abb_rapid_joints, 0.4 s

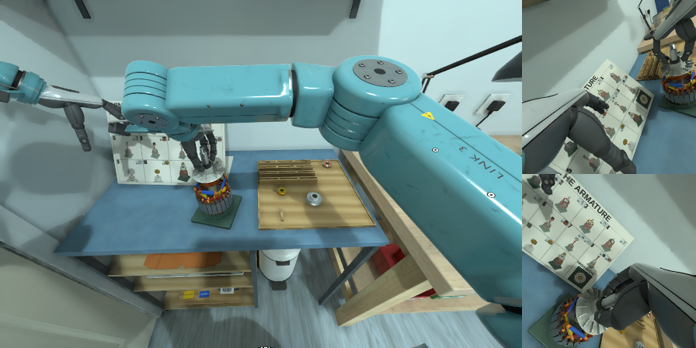R joints 116 -3 -93 77 68 -96 98, 555 51 1026, 1 -2 -100, 94 -34 2, 31, tips 15 24 124, 21 69 125, 4 69 125. L joints 104 34 -63 39 101 -83 -39, 667 290 1067, -5 -14 -99, -68 73 -7, 96, tips 15 12 123, 21 -106 124, 4 -106 125. Torso joints 242. Base. Head -12 42. Camera 177 -17 1303, 73 -15 -67, -21 -98 0
T_ROB_R: MoveAbsJ [115.6,-3.4,-93.5,77.5,68.2,-96.1,98.4], vmax, fine, tool0;
T_ROB_R: g_MoveTo 30.7;
T_ROB_R: Set_thumb [15.3,23.6,124.3];
T_ROB_R: Set_index [21.5,69.2,125.4];
T_ROB_R: Set_middle [3.7,69.5,125.4];
T_ROB_L: MoveAbsJ [103.6,33.5,-62.9,38.6,101.2,-83.5,-38.7], vmax, fine, tool0;
T_ROB_L: g_MoveTo 96.0;
T_ROB_L: Set_thumb [15.2,12.0,123.1];
T_ROB_L: Set_index [21.2,-105.7,124.2];
T_ROB_L: Set_middle [4.1,-106.2,125.3];
Set_torso [242.5];
Set_base [0.0,0.0,0.0];
Set_head [-12.0,42.0];

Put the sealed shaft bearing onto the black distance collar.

T_ROB_R: MoveAbsJ [116.0,-3.0,-93.1,77.8,68.5,-96.5,98.1], vmax, fine, tool0;
T_ROB_R: g_MoveTo 31.9;
T_ROB_R: Set_thumb [15.4,22.6,124.3];
T_ROB_R: Set_index [21.4,70.0,125.4];
T_ROB_R: Set_middle [3.7,70.5,125.4];
Set_base [0.0,-0.1,0.0];
